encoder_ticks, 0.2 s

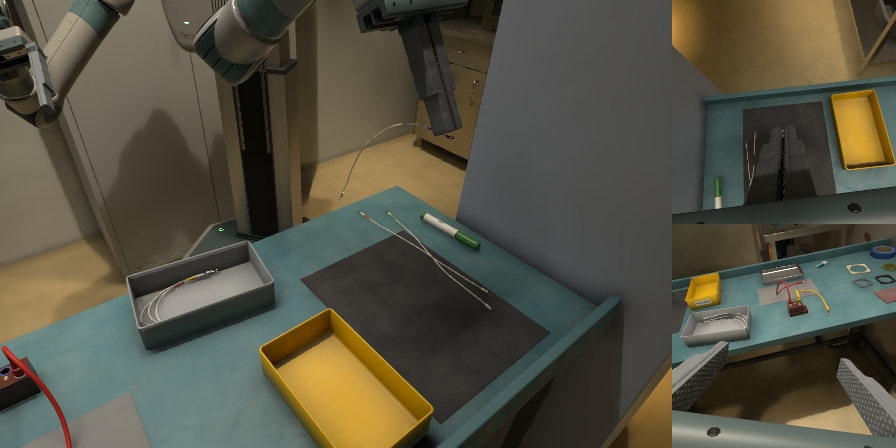R joints 34 27 -17 127 -130 82 21, 645 -125 226, 64 57 -51, 54 -81 -23, 128. L joints 77 -4 48 88 119 99 -15, 692 583 315, 31 41 -85, 79 -61 0, 3. Torso joints 697. Camera 1178 566 505, -79 -18 -58, -23 97 2
2434,2360,1854,3492,565,2984,2290,128,2922,2000,2591,3048,3402,3176,1879,3,697

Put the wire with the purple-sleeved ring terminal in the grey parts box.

2434,2360,1854,3492,565,2983,2290,128,2936,1965,2571,2996,3366,3158,1974,0,697
